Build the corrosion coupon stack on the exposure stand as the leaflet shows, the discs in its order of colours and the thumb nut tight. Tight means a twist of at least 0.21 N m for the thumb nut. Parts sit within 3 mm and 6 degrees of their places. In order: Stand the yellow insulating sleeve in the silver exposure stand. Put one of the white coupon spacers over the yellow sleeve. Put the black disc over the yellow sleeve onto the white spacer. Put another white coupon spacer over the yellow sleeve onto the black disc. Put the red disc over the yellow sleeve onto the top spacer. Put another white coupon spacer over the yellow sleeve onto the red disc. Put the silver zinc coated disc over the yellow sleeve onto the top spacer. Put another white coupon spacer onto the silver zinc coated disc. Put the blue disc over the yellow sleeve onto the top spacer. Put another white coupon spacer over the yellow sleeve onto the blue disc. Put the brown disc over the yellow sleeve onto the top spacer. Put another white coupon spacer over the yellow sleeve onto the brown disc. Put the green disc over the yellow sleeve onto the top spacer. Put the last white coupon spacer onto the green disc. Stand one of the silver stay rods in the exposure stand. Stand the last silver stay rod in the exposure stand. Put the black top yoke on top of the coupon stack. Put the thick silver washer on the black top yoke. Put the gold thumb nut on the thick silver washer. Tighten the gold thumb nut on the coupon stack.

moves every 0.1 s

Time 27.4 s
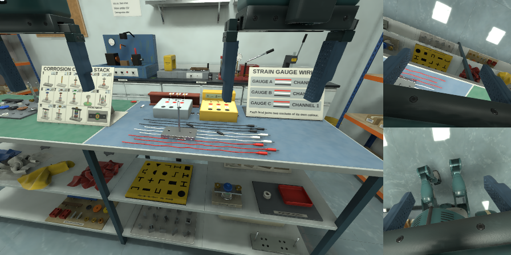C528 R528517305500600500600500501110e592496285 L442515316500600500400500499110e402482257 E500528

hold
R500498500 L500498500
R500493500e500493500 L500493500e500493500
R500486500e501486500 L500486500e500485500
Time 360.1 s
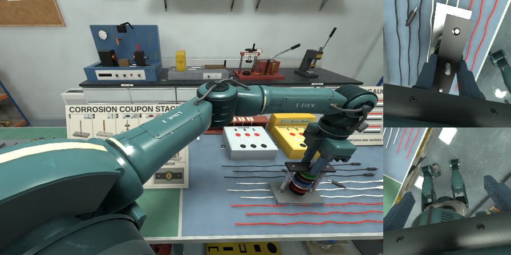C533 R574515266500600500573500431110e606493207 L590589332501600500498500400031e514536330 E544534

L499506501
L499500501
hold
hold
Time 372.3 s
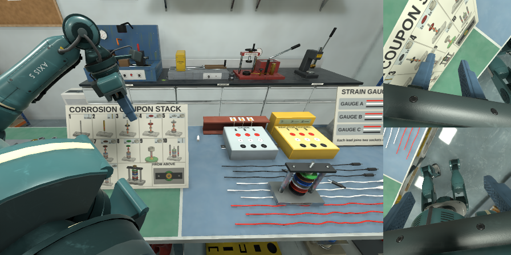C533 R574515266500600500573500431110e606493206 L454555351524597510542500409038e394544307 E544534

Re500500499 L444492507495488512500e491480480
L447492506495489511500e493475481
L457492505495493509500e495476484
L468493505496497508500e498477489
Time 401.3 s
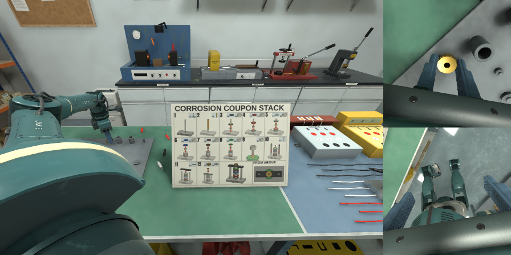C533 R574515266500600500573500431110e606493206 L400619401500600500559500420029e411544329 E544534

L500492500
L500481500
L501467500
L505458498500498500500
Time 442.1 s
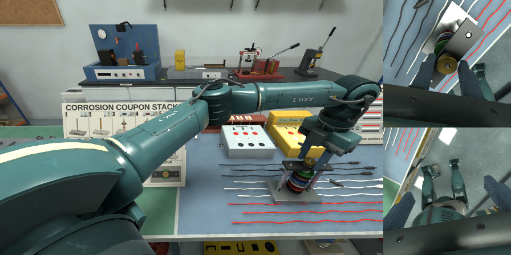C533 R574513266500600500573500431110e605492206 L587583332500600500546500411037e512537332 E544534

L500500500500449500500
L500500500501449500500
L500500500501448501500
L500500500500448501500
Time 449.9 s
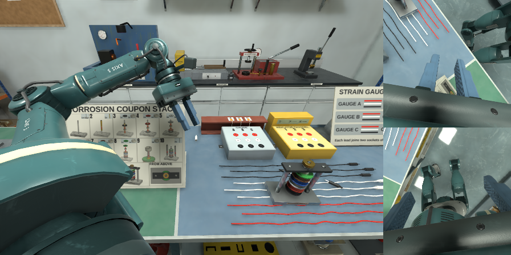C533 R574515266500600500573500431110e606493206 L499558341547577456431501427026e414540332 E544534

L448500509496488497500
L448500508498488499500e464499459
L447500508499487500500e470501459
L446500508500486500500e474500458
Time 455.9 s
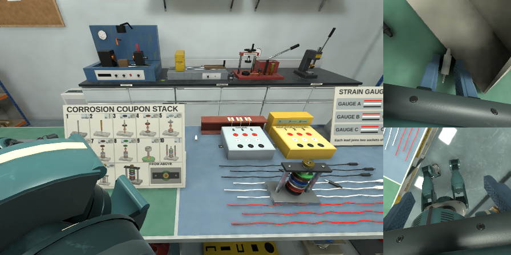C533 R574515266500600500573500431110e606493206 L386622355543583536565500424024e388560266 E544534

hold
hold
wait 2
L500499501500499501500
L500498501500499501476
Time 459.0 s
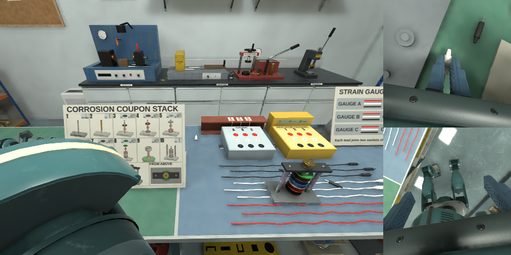C533 R574515266500600500573499431110e606493206 L367618361494582556597490524010e387530270 E544534

L501505503500487500500
L501505501500491500500
hold
L500501500500499500500
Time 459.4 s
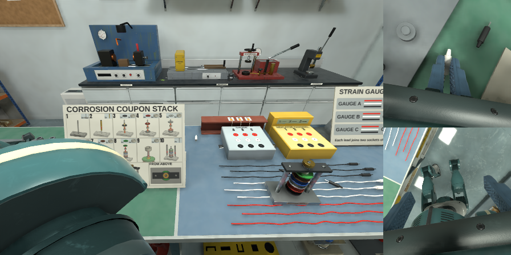C533 R574515266500600500573499431110e606493206 L368620362489582556594490534010e389521280 E544534

hold
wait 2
L500501500
L500502500
L500503500
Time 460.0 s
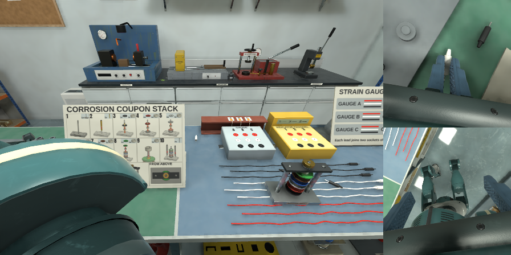C533 R574515266500600500573500431110e606493206 L368620362489582556594490534010e389521281 E544534

L500503500
L500502500
L500502500
L500500500
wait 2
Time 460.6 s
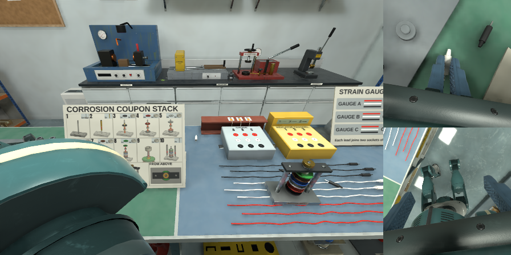C533 R574515266500600500573500431110e606493206 L368621362489582556594490534010e389521281 E544534

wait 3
L500500500500500500515
L500500500500500500508
hold
hold
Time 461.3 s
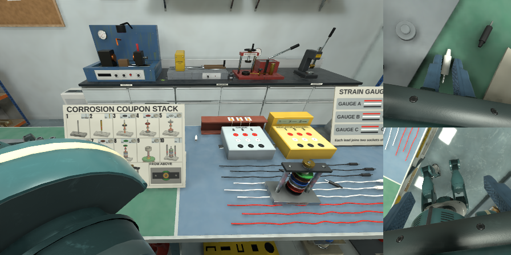C533 R574515266500600500573500431110e606493206 L368621362489582556594490534018e389522281 E544534

hold
hold
L500495500
L499489499500500500540
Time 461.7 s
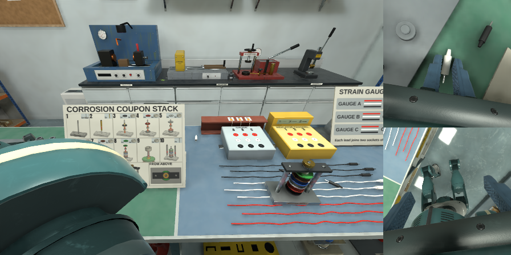C533 R574515266500600500573499431110e606493206 L368620362489582556594490534018e389521281 E544534

L497487498499501500540
L495486498498502500537
L491485495495504500500
L489483493493506501500
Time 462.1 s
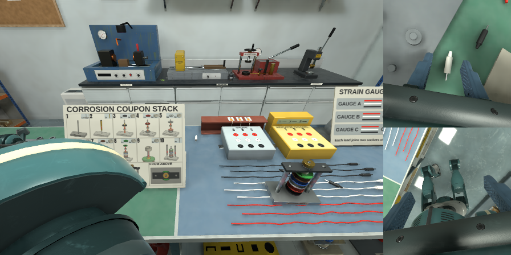C533 R574515266500600500573500431110e606493206 L365614360490585552595492531050e388521275 E544534

L489479490491508501500
L489474489489510500500
L491472488489511500500
L494471488489510500500
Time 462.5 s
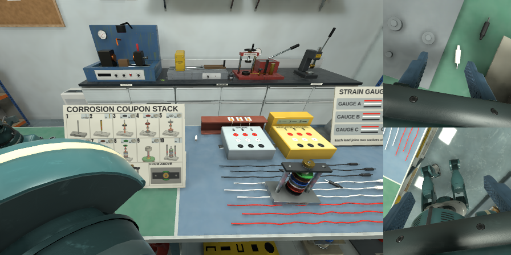C533 R574515266500600500573500431110e606493206 L361603356496592540598496518060e389520271 E544534

L496472489489510501500
L497475490490509501500
L497482493492507500500
L497489495495504500500
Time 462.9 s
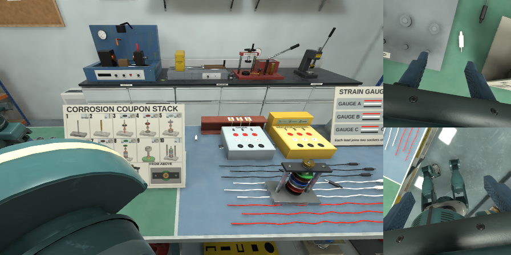C533 R574515266500600500573500431110e606493206 L359592351500596527600499505060e390516272 E544534

L499495498497502500500
hold
hold
L500500500
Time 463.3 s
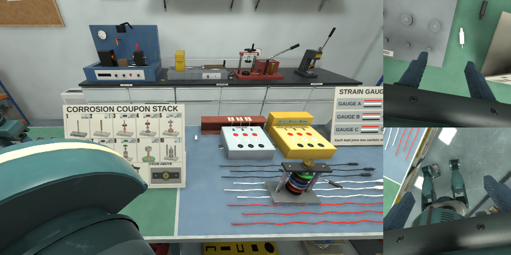C533 R574515266500600500573500431110e606493206 L359591351500597524600499503060e390515273 E544534

hold
hold
hold
hold
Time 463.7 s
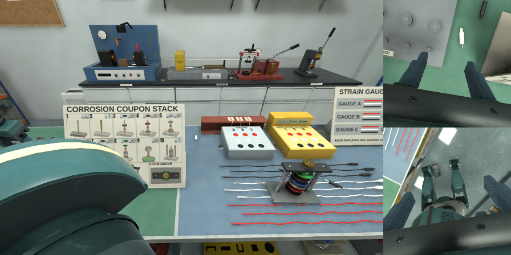C533 R574515266500600500573500431110e606493206 L359591351500597524600499503060e390515273 E544534

hold
hold
hold
hold
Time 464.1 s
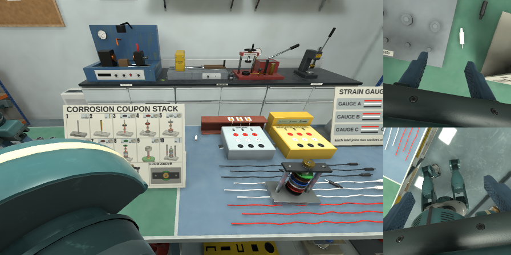C533 R574515266500600500573500431110e606493206 L359591351500597524600499503060e390515273 E544534

done
